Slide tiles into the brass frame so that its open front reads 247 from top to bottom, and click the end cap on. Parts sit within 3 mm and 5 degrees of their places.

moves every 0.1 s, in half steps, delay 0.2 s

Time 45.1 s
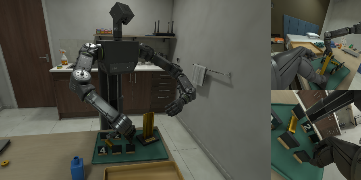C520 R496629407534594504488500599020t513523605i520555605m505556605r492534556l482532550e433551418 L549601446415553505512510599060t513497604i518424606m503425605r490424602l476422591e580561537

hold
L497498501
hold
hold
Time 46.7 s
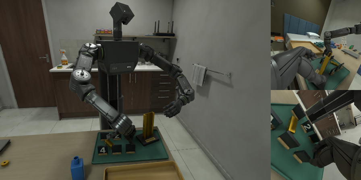C520 R496629407534594504488500599020t513523605i520555605m505556605r492534556l482532550e433551418 L547602445415552505511509599060t513497604i518424606m503425605r490424602l476422591e579561537

R496538500t500504500i500497500m500497500
R497536501t500506500i500495500m500495500
R498528504t500506500i500495500m500495500
R498516504500500500500t500505500i500495500m500494500
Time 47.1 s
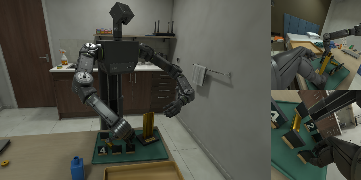C520 R496634407534594504488500599017t513525605i520554605m505554606r492534556l482532550e435554419 L547602445415552505511509599060t513497604i518424606m503425605r490424602l476422591e579561537

Rt500505500i500495500m500494500
Rt500505500i500494500m500494500
Rt500500499m500500499
Rt501507498i499497499m500497498r500500499 L497498501
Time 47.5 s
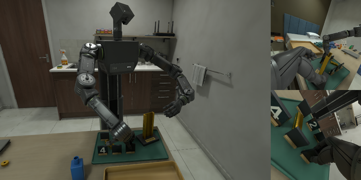C520 R496637407534594504488500599006t513530605i520548606m505548606r492534556l482532550e437556421 L547602445415552505511509599060t513497604i518424606m503425605r490424602l476422591e579561537

Rt501513495i499496497m500495497r500500497l501501498
Rt502517494i499495497m499493497
Ri499494497r500500497l501500498
Rl500500498
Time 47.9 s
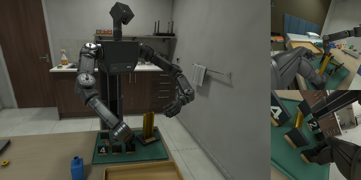C520 R496638407534594504488500599004t513530605i520547605m506547605r492534554l482533548e437557421 L547602445415552505511509599060t513497604i518424606m503425605r490424602l476422591e579561537

R499496502t502514495m500493497r500500498
R499490502r500500498l500500498
R499482502500502500500
R498466504498506499500i498493498r500500498l500501498
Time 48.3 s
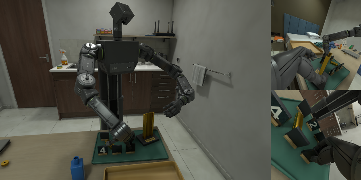C520 R496637407534594504488500599004t513531604i520547605m505547605r492534552l482533546e437557421 L546602445415552505511509599060t513497604i518424606m503425605r490424602l476422591e579561537

R498450504496516500500
R501430507491536500500r500501498l500501498e425450474
R503416511486558501500e405432475
R507406517480584503500e399416476
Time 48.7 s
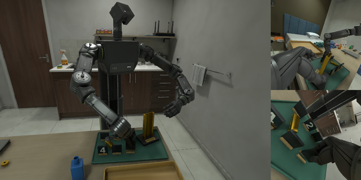C520 R496631407534594500494502600004t513531605i520547606m505547605r492534549l482534544e433553419 L547602445415552505511509599060t513497604i518424606m503425605r490424602l476422591e579561537

R511404522477604506500e414404482
R516408526481608506500i499493497r499501499l500501500e451400486
R520416526486600504500
R524424528491596504500e504430493 L499500502
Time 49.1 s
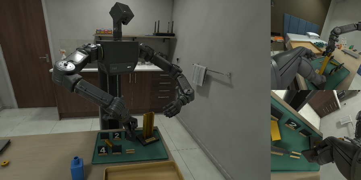C520 R497616408523593472542516589004t513531605i520547606m505547605r492535548l482534543e417540414 L546602445415552505511509599060t513497604i518424606m503425605r490424602l476422591e579562537

R527426530495598506500e511470497 L496504500
R533422531495604504500e531484496 L489508499
R540420535497612501500e552488496 L480514496e495506493
R547422540499614497500e575486494 L473520495e490512485
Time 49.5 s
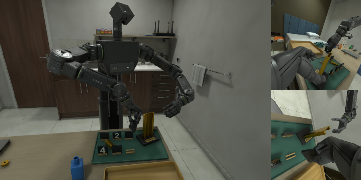C520 R500603412499592460583523550004t513531605i520547605m505547605r491535548l482535543e415527413 L546602445415552505511509599060t513497604i518424606m503425605r490424602l476422591e579562537

R554432549500614491500e598482498 L468524492
R558444553499612486500e623458506 L466526491
R561462559494610481500e644440519 L464526490
R560478561491606479500e658430535 L463524492
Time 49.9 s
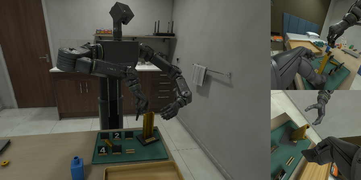C520 R508590420475592469597522487004t513531605i520547605m505547605r491535548l482535543e425524412 L542606444415552505511509599060t513497604i518424606m503425605r490424602l476422591e578563535

R553498557488596480500e657434553 L462522491
R546508549485584481500e649432569 L462516491
R531516536485566485500e625444572 L463514492
R519514524488550489500e594458565 L467508494
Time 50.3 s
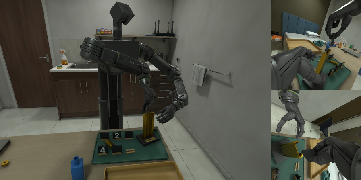C520 R518587430470593481573510433004t513531605i520547605m505547605r491535548l482535543e451513417 L536610442415552505511509599060t513497604i518424606m503425605r490424602l476422591e575566533

R509510514492532494500e558476544 L475502496
R503506506e534484529 L484500496
L492498498
R499500502500502500500
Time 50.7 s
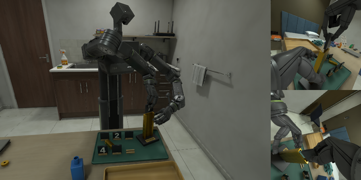C520 R522590434470594483551501414004t513531605i520547605m505547605r491535548l482535543e469505428 L531612441415552505511509599060t513497604i518424606m503425605r490424602l476422591e574568531

hold
hold
hold
R496500500496498498500e504496505 L495498502
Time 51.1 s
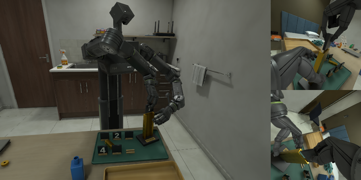C520 R522590434470594483550500413004t513531605i520547605m505547605r491535548l482535543e471504430 L531612440415552505511509599060t513497604i518424606m503425605r490424602l476422591e574568531

R496500500494498499500e509492509 L490498502
R495502502492496498500e511496510 L485498503
R496502503491498500500 L482498504
R497504501494498499500 L480498503
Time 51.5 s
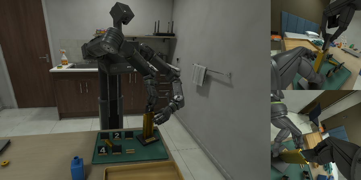C520 R522590434471594481551498414004t513531605i520547605m505547605r491535548l482535543e471503431 L530612441415552505511509599060t513497604i518424606m503425605r490424602l476422591e574568531

R497508501 L478496502
R496516500e501520494 L478496502
R496524500e502528492 L480496503
R496528500 L485498503
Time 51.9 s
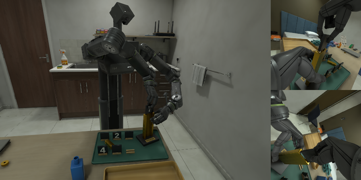C520 R522592434471593477552495414004t513531605i520547605m505547605r491535548l482535543e473503432 L527612441415552505511509599060t513497604i518424606m503425605r490424602l476422591e574568531

R497528501
R497522501 L495498502
R499516502
R497508501
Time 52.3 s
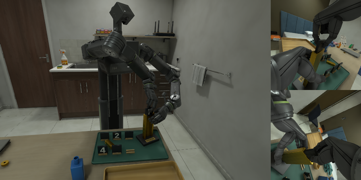C520 R522597434471593477552495414004t513531605i520547605m505547605r491535548l482535543e473508431 L525612441415552505511509599060t513497604i518424606m503425605r490424602l476422591e574568532

hold
hold
hold
Rt500507498i499496499m500497499
R497496501t500501500i500499500m500499500
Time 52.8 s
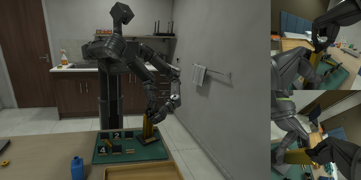C520 R522598434471593478552495414004t513531605i520547605m505547605r491535548l482535543e474509431 L525611441415552505511509599060t513497604i518424606m503425605r490424602l476422591e574568532

R497488501t500499500i500501500m500501500
R497478501t500499500i500502500m500502500 L496502500
R497466501t500498500i500503500m500502500 L496516500
R496460500t500498500i500503500m500503500e490466502 L495536502
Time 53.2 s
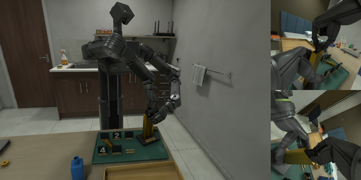C520 R522597434471593477552495414007t513529605i520548606m506548606r491535548l482535543e474509431 L525611441415552505511509599060t513497604i518424606m503425605r490424602l476422591e574568532

R485460494502502496500t500494500i500506500m500506500r500500501l500498502e485454503 L496558503
R469466486506506492500r501497503l500499502e471448496 L496574503i500501500
R430482465511512483500r500499505l501498504e433456469 L497582501500500500500
R391502445515516476500l500500503e392474443 L496580500
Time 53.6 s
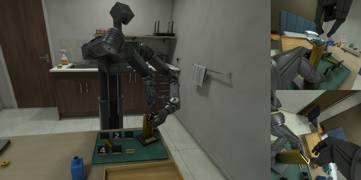C520 R521591434472594478551495414016t512525605i520553606m506553606r491535548l481534544e472504431 L525618441415552505511509599060t513497604i518424606m503425605r490424602l476422591e572571531

R364524428519520469500r500500503l500500502 L494566499
R350542424518522466500r500500502l500500501 L494546499
R349558425519524465500r500500502l500500501e304562431 L499524497
R353570432517522464500r500500502l500500501e276600450 L505508494
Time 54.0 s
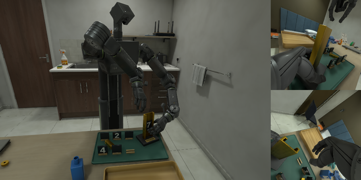C520 R504592424485598489542496409020t512523605i520555606m506555606r491534553l481534547e456498423 L524632441414552505512509599060t513497604i518424606m503425605r490424602l476422591e565577527

R358580434515522463500l500500501e254634482 L514500491
R363590435513524462500l501500501e256642521 L523496492e497496485
R371602437512524461500t500501500e288634556 L540482501e510488494
R381610442509524462500e337616570 L555464511e528478508
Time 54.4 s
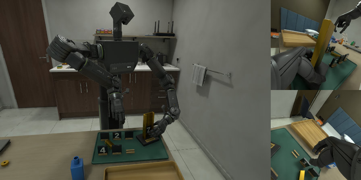C520 R480604412507600501529499404020t512522605i520555606m506555606r492534555l481533549e419513413 L526634440415552505511509599060t513497604i518425606m503425605r490424602l476422591e562579525

R408608456506520467500l500500501e396592560 L570428517
R436596471504516475500e446570542 L573398520
R467570485502512483500l500499501 L568374520
R485542494 L559370517
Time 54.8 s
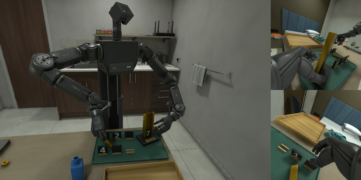C520 R462623403528596505516500401019t513523605i520555606m506555606r492534555l482533549e388533423 L535626441415552505511509599060t513497604i518425606m503425605r490424602l476422591e567575526

R496518498500504496500 L541390512
R499506502 L525420509
L511456506
hold
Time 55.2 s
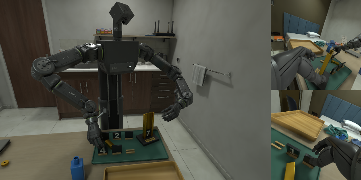C520 R459630401534594504512500401019t513523605i520555606m506555606r492534555l482533550e385539426 L545606443415553505511509599060t513497604i518425606m503425605r490424602l476422591e577564534

hold
hold
hold
hold
hold
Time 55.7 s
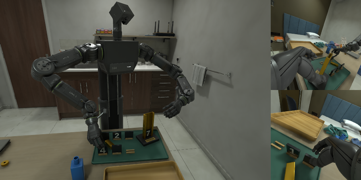C520 R459631401534594504512500401019t513523605i520555606m506555606r492534555l482533550e385540425 L546602444415552505511509599060t513497604i518425606m503425605r490424602l476422591e579561535

R502498501
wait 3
R499506502
R499516502
R499526502
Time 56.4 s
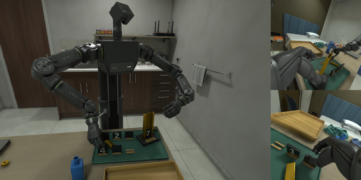C520 R460630401534594504512500401019t513523605i520555606m506555606r492534555l482533550e385540425 L546602444415552505511509599060t513497604i518425606m503425605r490424602l476422591e579562535

R501530503498498499500t500504500i500496500m500496500
R499526502t500506500i500494500m500494500
R499520502t500507499i500493499m500494499
R499512502t500506499i500493499m500493499
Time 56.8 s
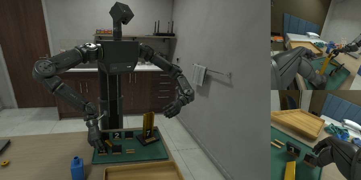C520 R460634401534594504512500401018t513524605i520555606m506554606r492534555l482533550e387542425 L546602444415552505511509599060t513497604i518425606m503425605r490424602l476422591e579562535

Rt500505500i500494500m500494500
Rt500500499i499500500m500499500
Rt501506498i499499499m499499499l500500499
Rt501512496i499497498m499497497r500500498l501500498 L499498502
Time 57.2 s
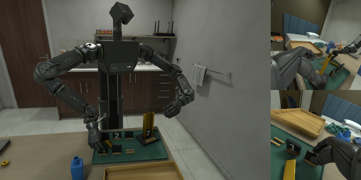C520 R460637401534594504513499401006t513529605i521547606m506547606r492534555l482533550e388544425 L546602444415552505511509599060t513497604i518425606m503425605r490424602l476422591e579561535

Rt501514495i499494498m499494497
Rm500494497r500500497l501500498
Ri499493498m500493497l501500498
Ri499493497r500500498
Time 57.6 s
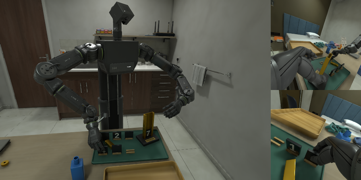C520 R460637401534594504513499401004t513531604i520548605m505548605r492534554l482533549e388544425 L546602444415552505511509599060t513497604i518425606m503425605r490424602l476422591e579561535

R499496502r500500498l500500498
R501482503
R504462502r500500498l500500498
R512424507500496500500e479460500
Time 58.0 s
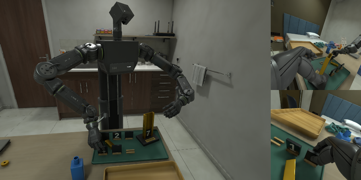C520 R460637401534594504513499401004t513531604i520547605m506547605r492533551l483533546e388544425 L546602444415552505511509599060t513497604i518425606m503425605r490424602l476422591e579561535

R525392513500494500500r500501498l500501498e475444500
R545366526500488500500 L496502503
R565358534501484498500 L493506501
R585360545501480498500 L485514499
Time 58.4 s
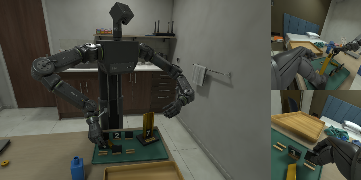C520 R461626402534594504514499401004t513531604i520547605m506547605r492533549l482533544e385538425 L546602444415552505511509599060t513497604i518425606m503425605r490424602l476422591e579562535

R601370553502478501500r500501499l500501499e541460470 L477520497
R615384561502476501500e573460455 L471524496
R624400565500476500500e598458447 L469526495
R633418570500476500500 L467526494
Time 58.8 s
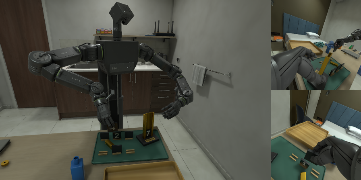C520 R475602408534594508524500403004t513531604i520547605m506547605r492534548l482534543e385530424 L544604443415552505511509599060t513497604i518425606m503425605r490424602l476422591e578563534

R640436574500478500500r499501499 L466524496
R642464574500478500500e655486464 L464522495
R635488573501480498500e652498478 L464518495
R614510562501482498500e629510491 L467514494
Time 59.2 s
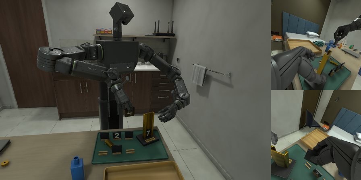C520 R497587420531594513537500407004t513531604i520547605m506547605r492535547l482535543e405524415 L538609442415552505511509599060t513497604i518425606m503425605r490424602l476422591e576566533

R586524547501486498500e598520499 L469508495
R552524530501490498500 L477504497
R526518516 L485502499
L491500500
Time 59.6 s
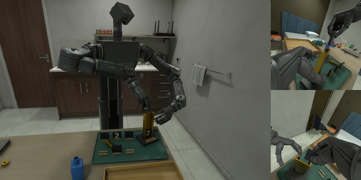C520 R518587431529594516548501412004t513531604i520547605m506547605r491536547l482535543e429525412 L533612441415552505511509599060t513497604i518425606m503425605r490424602l476422591e574568531

hold
hold
hold
R499500502
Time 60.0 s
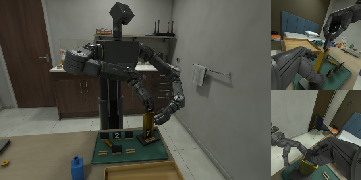C520 R522590433530594518550501413004t513531604i520547605m506547605r491536547l482535543e432526413 L531612440415552505511509599060t513497604i518425606m503425605r490424602l476422591e574568531

hold
R498500504496500500500 L496498503
R496502507488502498500 L492498503
R495504509486504497500 L485498503
R498508508 L479498505
R498514504 L477498506
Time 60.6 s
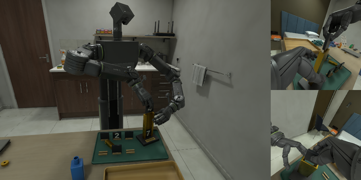C520 R522590433530594515549498413004t513531604i520547605m506547605r491536547l482535543e433527413 L530612440415552505511509599060t513497604i518425606m503425605r490424602l476422591e574568531

R499522502 L475500505
R497528501 L478500504
R497532501 L482500504
R497530501 L489498503
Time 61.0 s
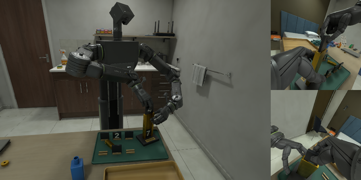C520 R522592434531594511548494412004t513531604i520547605m506547605r491536547l482535543e434530413 L527612441415552505511509599060t513497604i518425606m503425605r490424602l476422591e574568531

R499522502
R499514502e506502501
R499506502e504498500
hold
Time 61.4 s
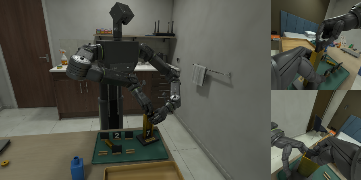C520 R522598434531594511548494412004t513531604i520547605m506547605r491536547l482535543e435533413 L525612441415552505511509599060t513497604i518425606m503425605r490424602l476422591e574569531

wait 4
R497498501
hold
hold
R496498503t501506498i499497499m500496498
R496496503t500501500i500499500m500499500
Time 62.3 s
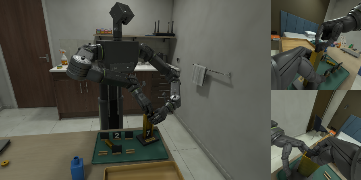C520 R522599434531594511548494412004t513531604i520547605m506547605r491536547l482535543e435533413 L525612441415552505511509599060t513497604i518425606m503425605r490424602l476422591e574569531

R496488503t500499500i500501500m500501500
R499478502t500499500i500502500m500502500 L497502501
R499466502t500498500i500503500m500503500 L497516501
R497460501t500498500i500503500m500503500 L497534501
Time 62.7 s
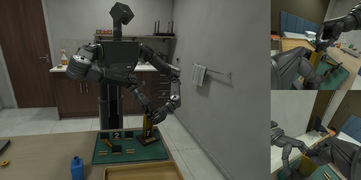C520 R521598434531594511548494412007t512529604i520548605m506548606r491536547l482535543e435533413 L525612441415552505511509599060t513497604i518425606m503425605r490424602l476422591e574569531

R486460501500502500500t500495500i500505500m500506500r500500502l500500502 L497552501
R468468501502506501500i500505500r500499503l500499503e477478497 L496562503
R429490497502512501500r500498506l501498505e446490496 L496556503
R394516496501518503500l500499503e421508499 L497544501
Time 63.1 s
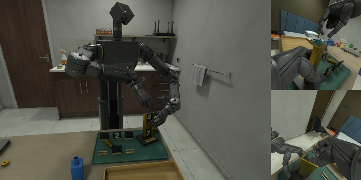C520 R520591434531594510547494412015t512525604i520553605m506553605r491536548l482535544e434529413 L525618441415552505511509599060t513497604i517425606m503425605r490424602l476422591e572571530

R370546497503522504500r500500503l500500503e402530505 L501526498
R366568497503524504500r500500502l500500502e401540511 L505512494
R370586497503526504500e407550519 L514502491
R379598498503526504500r500500502l501500501e415552523 L523496492
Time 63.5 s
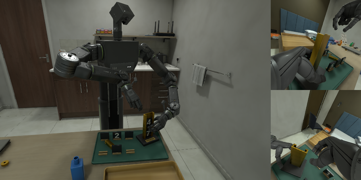C520 R503595433531595508538496408019t512524604i520555605m506555605r491534553l481533548e422530412 L525626441415552505511509599060t513497604i517425606m503425605r490424602l476422591e567575528

R390608499504524505500l501500501e429554528 L538488500
R405616500504524505500e443562531 L552474509
R428614500503522504500e464568531 L563448517
R452604502501518503500e478568529 L568424520
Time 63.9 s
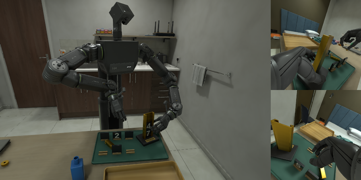C520 R483612432531595506524498403019t512523604i520555605m506555605r491534555l482533550e406539416 L529625440415552505511509599060t513497604i518425606m503425605r490424602l476422591e567575527

R474576502501512503500e490556524 L567404519
R487546502502508501500e493536517 L559400517500500500500
R496520503 L543414513
R497506501500502500500 L527438509
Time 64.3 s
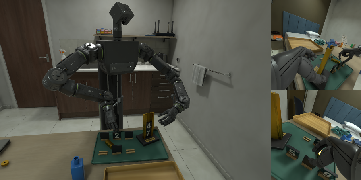C520 R474629432529596504514500401019t512523604i520555605m506555605r491534556l482533550e401550421 L541612443415552505511509599060t513497604i518425606m503425605r490424602l476422591e574568532

R499500502 L512466507
hold
hold
hold
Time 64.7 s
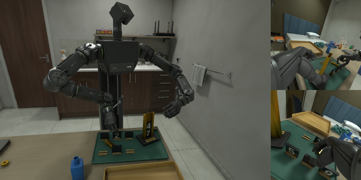C520 R474630431529596504512500401019t512523604i520555605m506555605r491534556l482533550e400552422 L546602444415553505511509599060t513497604i518425606m503425605r490424602l476422591e579561535

hold
R499508502
R500516504
R500526504
R501528503t500502500i500498500m499497500
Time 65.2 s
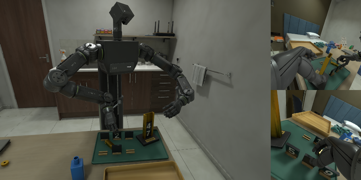C520 R474631432529596504512500401019t512523604i520555605m506555605r491534556l482533550e400552422 L546602444415552505511509599060t513497604i518425606m503425605r490424602l476422591e579561535

R499526502t500505500i500496500m499494500
R499522502i500495500
Rt500504500i500495500m500494500 L499498502
Rt500504500i500495500m500495500
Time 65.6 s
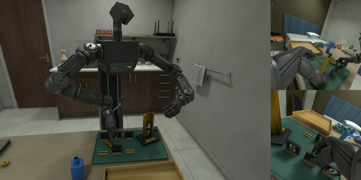C520 R474636432529596504512500401013t512526604i520553605m505551606r491534556l482533550e402555423 L546602444415552505511509599060t513497604i518425606m503425605r490424602l476422591e579561535

Rt500504500i500495500m500494500
R499500502499500502500t500499500i500495500m500499499
Rt500502500i499497500m500498499
Rt501508498i499498499m500496498r500500499
